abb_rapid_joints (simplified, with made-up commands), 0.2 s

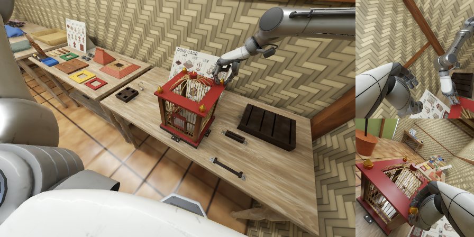R joints 103 50 -88 95 127 -50 -30, 645 -22 277, 0 -1 -100, 6 100 -1, 17, tips 16 34 134, 25 67 135, 6 67 135, -11 44 67. L joints 108 74 -63 101 113 -58 11, 634 149 581, 22 -26 -94, -60 72 -34, 42, tips 14 -22 134, 25 -80 135, 7 -80 135, -11 -80 131. Torso joints 670. Base. Camera 129 24 584, 61 20 -77, 31 -95 0
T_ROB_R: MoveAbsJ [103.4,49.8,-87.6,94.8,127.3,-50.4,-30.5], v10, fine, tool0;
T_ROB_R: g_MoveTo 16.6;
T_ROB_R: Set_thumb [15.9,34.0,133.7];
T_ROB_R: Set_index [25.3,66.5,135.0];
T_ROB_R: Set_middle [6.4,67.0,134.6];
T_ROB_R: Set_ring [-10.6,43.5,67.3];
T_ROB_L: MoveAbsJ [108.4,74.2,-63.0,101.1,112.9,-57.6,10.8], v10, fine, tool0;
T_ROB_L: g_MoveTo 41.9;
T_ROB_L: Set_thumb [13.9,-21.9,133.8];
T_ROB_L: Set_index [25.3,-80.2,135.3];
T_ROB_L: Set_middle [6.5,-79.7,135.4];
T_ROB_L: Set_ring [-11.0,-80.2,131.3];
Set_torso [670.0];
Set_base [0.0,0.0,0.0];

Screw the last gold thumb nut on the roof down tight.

T_ROB_R: MoveAbsJ [114.0,51.9,-104.1,106.1,113.3,-32.0,3.3], v400, fine, tool0;
T_ROB_R: g_MoveTo 1.5;
T_ROB_R: Set_thumb [18.5,62.0,122.6];
T_ROB_R: Set_index [22.8,51.1,130.2];
T_ROB_R: Set_middle [5.5,52.8,128.7];
T_ROB_R: Set_ring [-10.5,43.5,64.4];
T_ROB_L: MoveAbsJ [108.3,74.2,-63.1,101.2,112.8,-57.5,10.8], v10, fine, tool0;
T_ROB_L: Set_thumb [13.4,-21.8,133.8];
T_ROB_L: Set_ring [-11.1,-80.8,131.3];
